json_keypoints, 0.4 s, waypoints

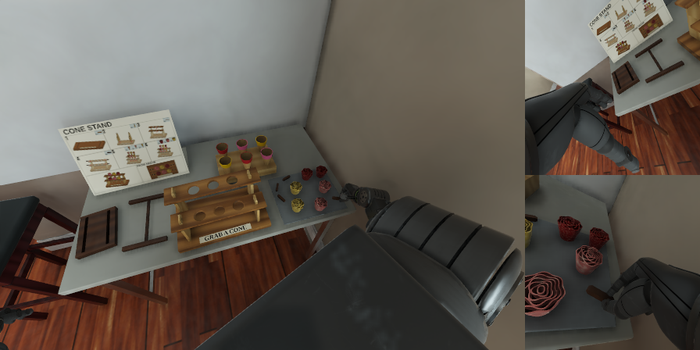R 297 -569 53, 16 14 -98, 68 -74 0, 0, tips 13 32 104, 13 50 105, 6 37 57, -8 33 51, -18 33 46. L 376 349 263, 0 0 -100, -100 0 0, 81, tips 13 10 103, 18 -89 104, 3 -89 105, -11 -90 102, -24 -88 86. Base. Head -34 52. Camera 113 -43 775, 51 -35 -78, -57 -82 0
{"right": {"points": [277.7, -585.6, 170.2, 289.8, -561.3, 52.9, 303.4, -576.0, 53.0], "thumb": [13.0, 32.0, 104.1], "index": [13.5, 49.7, 104.6], "middle": [5.6, 36.6, 56.9], "ring": [-7.9, 33.4, 51.1], "little": [-17.5, 32.9, 46.0]}, "left": {"points": [376.7, 348.7, 382.6, 326.2, 348.6, 262.7, 426.8, 348.6, 262.5], "thumb": [12.6, 10.3, 103.3], "index": [17.7, -89.0, 104.3], "middle": [3.4, -89.5, 105.3], "ring": [-10.6, -90.1, 102.1], "little": [-23.7, -87.8, 85.8]}, "base": [0.0, 0.0, 0.000], "head": [-0.602, 0.899]}

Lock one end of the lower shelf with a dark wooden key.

{"right": {"points": [300.3, -546.5, 196.1, 310.2, -521.3, 78.7, 325.0, -534.9, 78.8], "thumb": [13.8, 41.8, 100.6], "index": [15.0, 39.9, 101.1], "middle": [5.7, 36.6, 53.9], "ring": [-7.9, 33.3, 49.1], "little": [-17.5, 32.9, 44.0]}, "left": {"points": [377.0, 348.9, 382.3, 326.5, 348.8, 262.4, 427.1, 348.8, 262.3]}, "base": [0.0, -0.1, 0.000], "head": [-0.599, 0.900]}
